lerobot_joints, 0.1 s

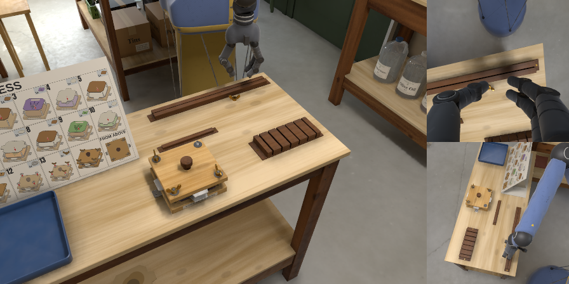R joints 118 22 -110 126 -68 16 102, 573 -8 951, 0 0 -100, 0 100 0, 36, tips 0 -30 176, 15 28 178, -15 28 178. Torso joints 604. Base. Camera 1572 -300 1626, -70 14 -70, 20 98 0
{"j1.pos": 118.2, "j2.pos": 21.9, "j3.pos": -109.6, "j4.pos": 125.6, "j5.pos": -68.3, "j6.pos": 16.1, "j7.pos": 102.2, "grip.pos": 23, "thumb_x.pos": 0.0, "thumb_y.pos": -29.9, "thumb_z.pos": 176.1, "index_x.pos": 15.2, "index_y.pos": 28.3, "index_z.pos": 177.9, "middle_x.pos": -15.2, "middle_y.pos": 28.1, "middle_z.pos": 177.8, "t1.pos": 603.8, "forward.pos": 0.0, "left.pos": 0.0, "turn_left.pos": 0.0}

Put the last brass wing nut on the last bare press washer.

{"j1.pos": 117.8, "j2.pos": 22.5, "j3.pos": -109.8, "j4.pos": 125.2, "j5.pos": -67.9, "j6.pos": 16.1, "j7.pos": 99.9, "grip.pos": 19, "thumb_x.pos": 0.0, "thumb_y.pos": -25.9, "thumb_z.pos": 176.1, "index_x.pos": 15.2, "index_y.pos": 23.3, "index_z.pos": 177.9, "middle_x.pos": -15.2, "middle_y.pos": 24.1, "middle_z.pos": 177.8, "t1.pos": 603.7, "forward.pos": 0.0, "left.pos": 0.0, "turn_left.pos": 0.0}
